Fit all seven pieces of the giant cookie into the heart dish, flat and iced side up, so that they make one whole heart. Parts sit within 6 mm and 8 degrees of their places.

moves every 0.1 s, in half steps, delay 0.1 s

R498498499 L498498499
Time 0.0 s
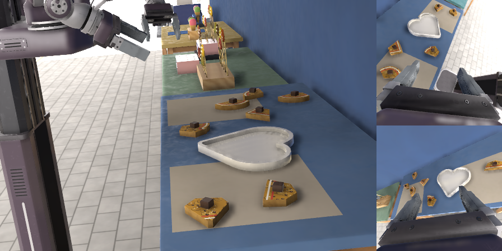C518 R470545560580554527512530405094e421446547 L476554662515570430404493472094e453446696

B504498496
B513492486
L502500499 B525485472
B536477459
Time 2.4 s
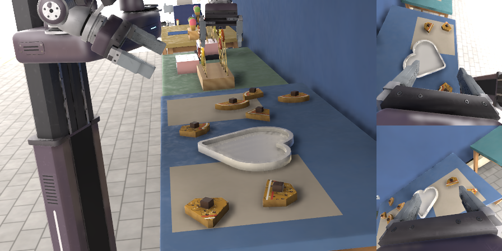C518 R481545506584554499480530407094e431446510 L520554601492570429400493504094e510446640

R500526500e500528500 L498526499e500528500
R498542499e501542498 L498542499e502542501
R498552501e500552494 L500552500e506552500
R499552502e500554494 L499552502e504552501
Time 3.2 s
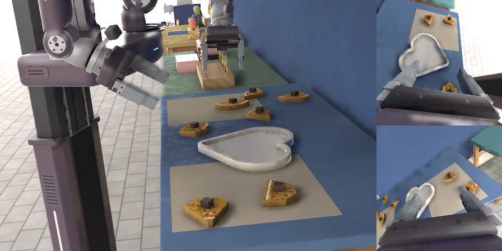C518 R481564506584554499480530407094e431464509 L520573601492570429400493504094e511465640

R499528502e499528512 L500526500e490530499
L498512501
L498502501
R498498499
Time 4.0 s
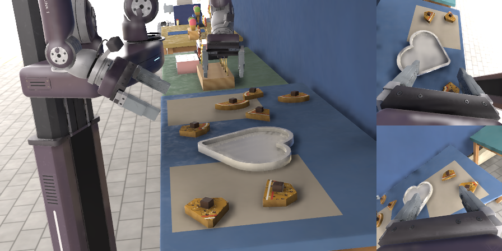C518 R481568506584554499480530407094e431468510 L520577601493571430400493503085e510468640

L509516544520482495460
L514524562531474494489
L519532582541472493500
L521536599550472493500
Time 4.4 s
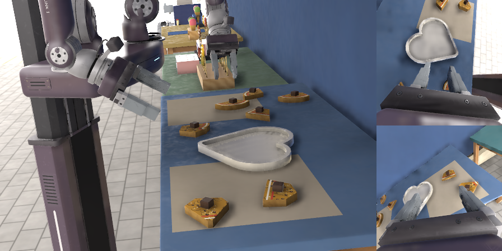C518 R481568506584554499480530407094e431468510 L524582613507583445401499486044e505466642

L521538607554474498500
L518538610557476503500
L518538610558478507500
L515536612557480511500
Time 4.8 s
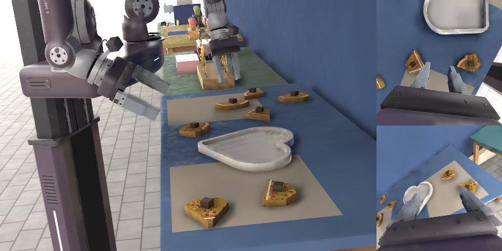C518 R481568506584554499480530407094e431468510 L528590636513598482405507470044e505466642

L518532610554480517500
L516530610552478522500
L514534609549474526500
L509536604544470529500
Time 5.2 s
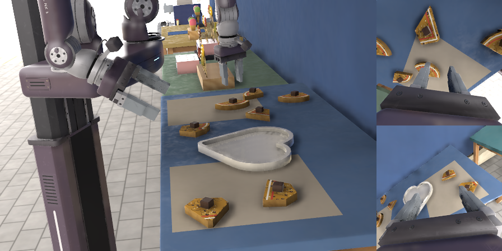C518 R481568506584554499480530407094e431468510 L531596656501599515409507460044e517470644

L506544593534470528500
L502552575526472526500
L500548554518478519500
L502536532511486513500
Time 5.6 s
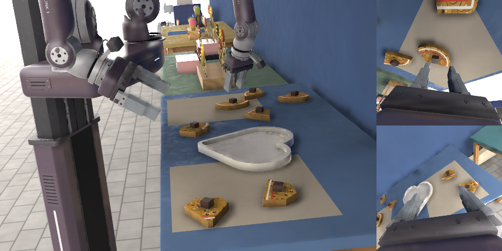C518 R481568506584554499480530407094e431468510 L533608675475591534419500441044e531488651

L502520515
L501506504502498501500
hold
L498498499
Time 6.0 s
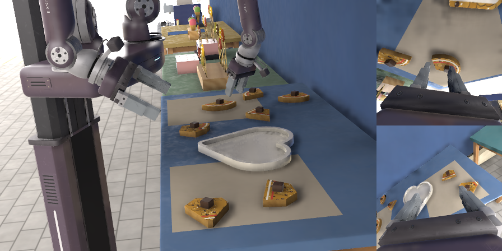C518 R481568506584554499480530407094e431468510 L533610677472589535421500438044e533492652

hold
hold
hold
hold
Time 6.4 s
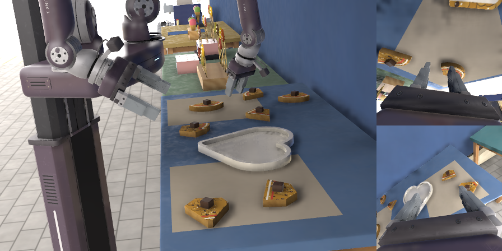C518 R481568506584554499480530407094e431468510 L533610677472589535421500438044e533492652

L489498503
L478496506
L458494511
L442494515502500499500
